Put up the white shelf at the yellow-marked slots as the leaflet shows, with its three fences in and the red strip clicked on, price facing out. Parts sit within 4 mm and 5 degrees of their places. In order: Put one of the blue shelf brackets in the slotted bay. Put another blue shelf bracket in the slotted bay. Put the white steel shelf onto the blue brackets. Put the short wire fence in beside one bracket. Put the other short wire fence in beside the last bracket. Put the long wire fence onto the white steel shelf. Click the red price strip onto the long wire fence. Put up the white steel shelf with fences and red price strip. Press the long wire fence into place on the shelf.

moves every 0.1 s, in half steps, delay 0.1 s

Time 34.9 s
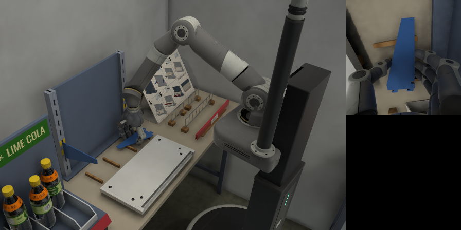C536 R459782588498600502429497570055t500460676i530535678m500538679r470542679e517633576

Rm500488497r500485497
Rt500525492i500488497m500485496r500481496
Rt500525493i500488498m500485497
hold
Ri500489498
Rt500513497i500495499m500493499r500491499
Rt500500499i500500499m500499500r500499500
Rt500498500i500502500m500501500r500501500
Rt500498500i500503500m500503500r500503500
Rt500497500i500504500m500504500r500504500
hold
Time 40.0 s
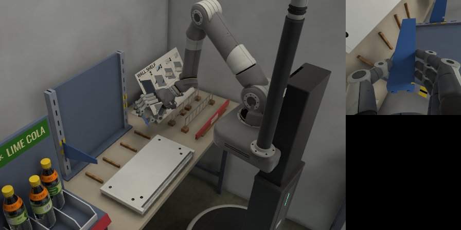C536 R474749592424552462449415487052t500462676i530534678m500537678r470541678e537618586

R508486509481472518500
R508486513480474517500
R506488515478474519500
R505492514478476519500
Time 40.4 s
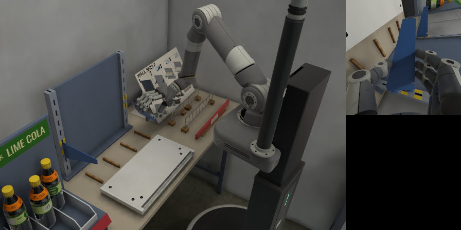C536 R476745594428536440462408490052t500462676i530534678m500537678r470541678e540628598

R502494514479476522500
R501494516479476522500
R500496517480478523500
R498496519480480523500
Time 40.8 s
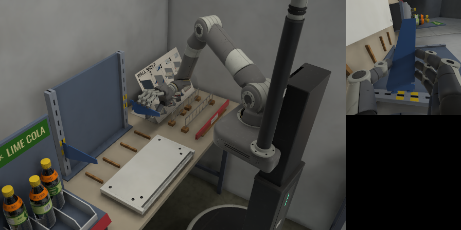C536 R476743597438514423478403500052t500461676i530534678m500537678r470541678e544643611

R496496519484482521500
R491496518490486517500
R484498515493494510500
R478500513
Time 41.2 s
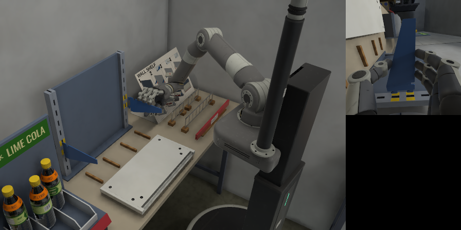C536 R475742601447498415491401508052t500461676i530534678m500537678r470541678e548659619

R486500509
hold
hold
hold
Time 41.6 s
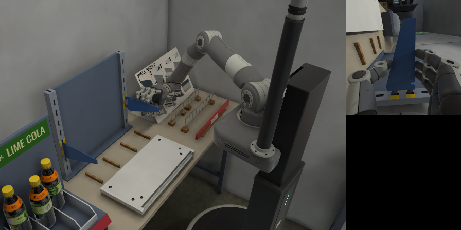C536 R472742602447497415491401509052t500461676i530534678m500537678r470541678e547663619

R500498500
hold
R496498502
R488498506
R483500510
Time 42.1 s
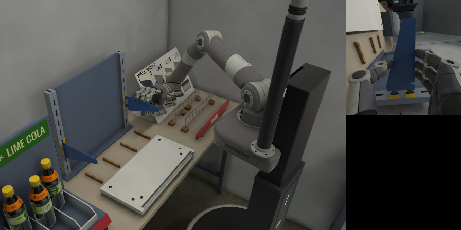C536 R472742603447497415491401509052t500461676i530534678m500537678r470541678e547663619

R483500510
R487504508500500503500
R493508502
R497514500
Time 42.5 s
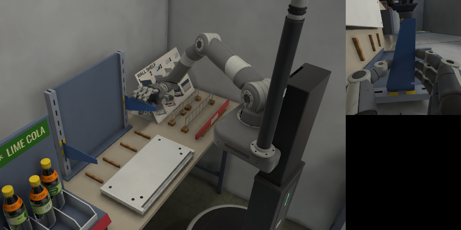C536 R469743604447497415492401509052t500461676i530534678m500537678r470541678e547666620

R500514500
R500512500
hold
hold
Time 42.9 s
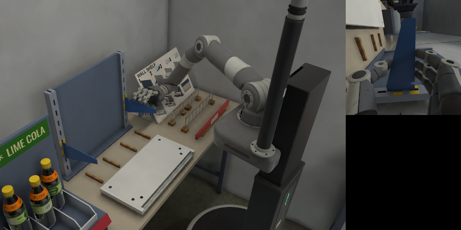C536 R469746604447497415492401509052t500462676i530534678m500537678r470541678e546669620

hold
R499500502501500498500t500519495i500493499m500489498r500487498
Rt500507499i500498500m500496500r500495500
Rt500499500i500501500m500501500r500501500
Rt500498500i500502500m500502500r500502500
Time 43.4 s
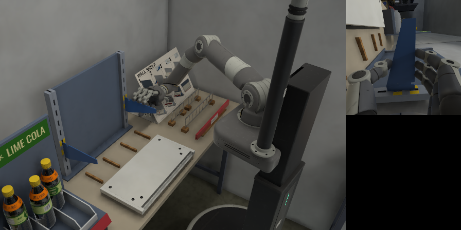C536 R469746604447497415492401508053t500461676i530534678m500538678r470541678e546669620

Rt500497500i500503500m500503500r500503500
R500500500t500497500i500504500m500504500r500503500
Rt500497500m500503500r500503500
Rr500501500
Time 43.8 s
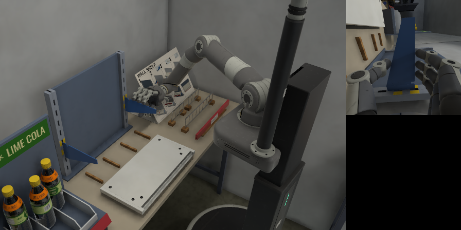C536 R468746604447497415492401508059t500458676i530537678m500541678r470544679e546669620

R504500501t500496500i500506500m500503500r500501500
R521500506t500491500i500511500m500508500r500505500
R536500512i500511500m500508500
R542500514
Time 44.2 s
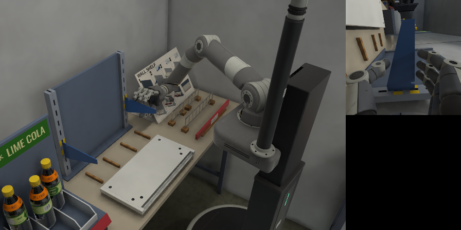C536 R470746605447497415492401508067t500454676i530543678m500544678r470546679e547668620

R539500512
R522500507
hold
hold
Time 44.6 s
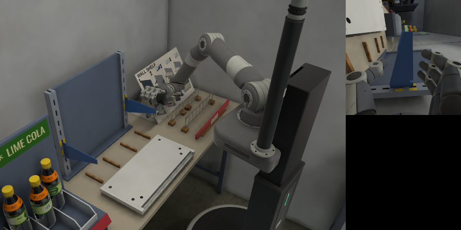C536 R478746607447498415492401508079t500448676i530550678m500550678r470550679e551667622

hold
hold
hold
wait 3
B498500500
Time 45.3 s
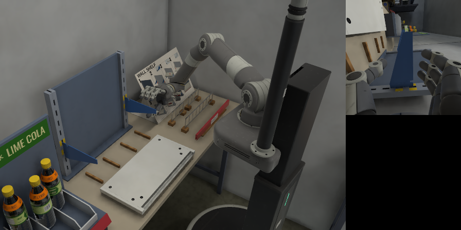C536 R478746607447497415492401508079t500448676i530550678m500550678r470550679e551667622

B491500500
R501500498 B481500500
B470500500
B461500500
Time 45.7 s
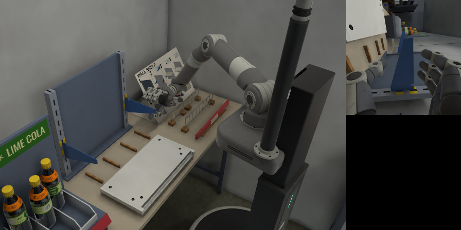C536 R482746604447497415492401508079t500448676i530550678m500550678r470550679e554667619

B453500500
B447500500
B441500501
B436500501
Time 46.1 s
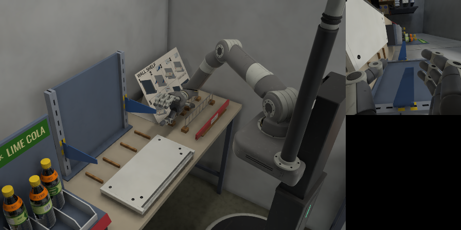C536 R498746590447497415492401508079t500448676i530550678m500550678r470550679e569667606

B433500500
B433500500
B434500500
B436500500
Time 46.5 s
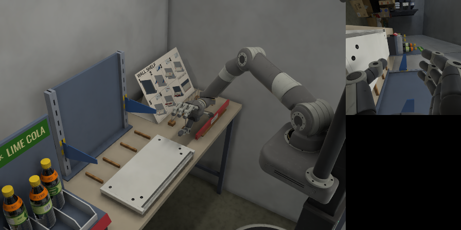C536 R520746570447497415492401508079t500448676i530550678m500550678r470550679e590667587

B439500500
B444500500
B451500500
B459500500
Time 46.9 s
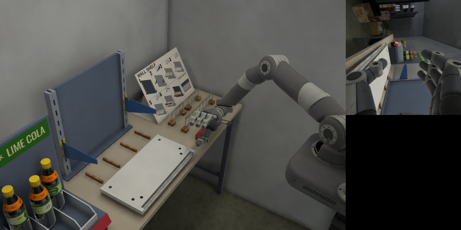C536 R540746553447497415492401508079t500448676i530550678m500550678r470550679e611667569

B468500501
B478500501
B487500500
hold
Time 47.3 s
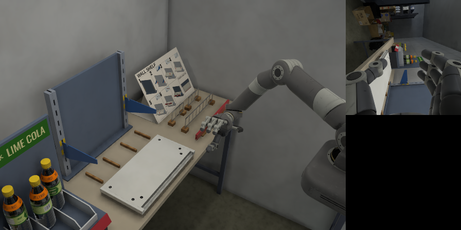C536 R549746544447497415492401508079t500448676i530550678m500550678r470550679e622667560

hold
hold
hold
hold
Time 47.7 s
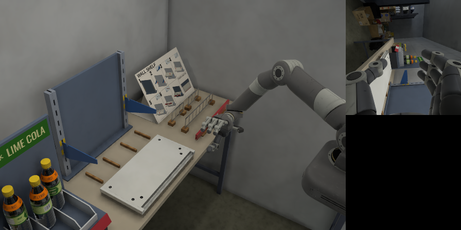C536 R549746544447497415492401508079t500448676i530550678m500550678r470550679e623667559

R496504495501508498500t500508500i500492500m500492500r500493500
R491508488504516498500t500512500i500488500m500488500r500488500
R489510482506526499500t500512500i500488500m500488500
R487512480508534499500t500512500i500488500m500488500r500488500
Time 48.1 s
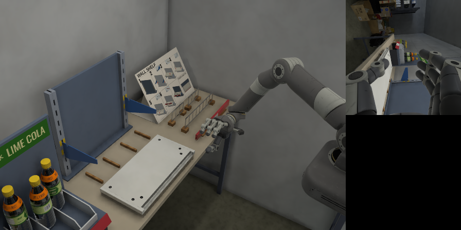C536 R548747543440499420492401507064t500455676i530543678m500542678r470543679e622664558

R488514479510536500500t500512500i500488500m500488500r500487499
R490514477509536502500t500503500i500499500m500498500r500498499
R488516479509536502500t500511498i500495499m500494499r500494499
R487514480508536503500t500505500i500496500m500496500
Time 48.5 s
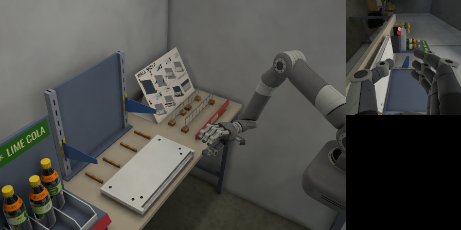C536 R545750538421503439494400503045t500465676i530533678m500533678r470533678e621656556

R487514478508536503500t500509498i500494499m500494499r500494499
R487514478506538502500t500501500i500498500m500498500r500498500
R485514476505538504500t500505499i500498500m500497500r500497500
R485516476505538504500t500512497i500494499m500494499r500494499e493520502
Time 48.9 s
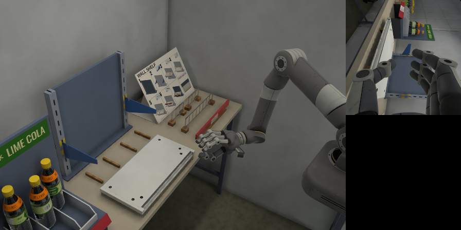C536 R541754534407503464497400499033t500471675i530529677m500528678r470528677e621653555

R484516475503538502500t500501500i500499500m500499500r500500501
R482516474502538501500t500496502i500501501m500502501
R480518473499538502500m500504501r500503501
R479520472497536498500
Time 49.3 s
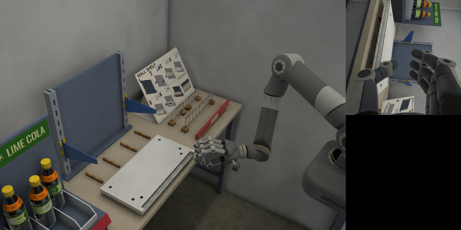C536 R537757529400502492498400498030t500474675i530527678m500527678r470527678e620659556

R476520469495536494500m500501500
R475520466493536492500
R474522468490534487500t500499500
R472522467487530480500
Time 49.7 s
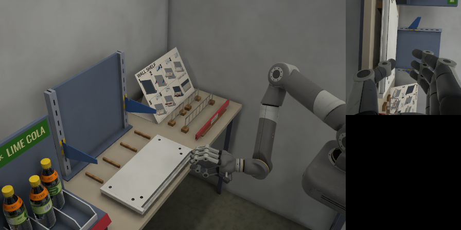C536 R532762523402508519492400503034t500470676i530528678m500528678r470528678e619671558

R471520466486526475500
R469520464488522473500e461500478
R468522469487520470500
R466524469488518469500
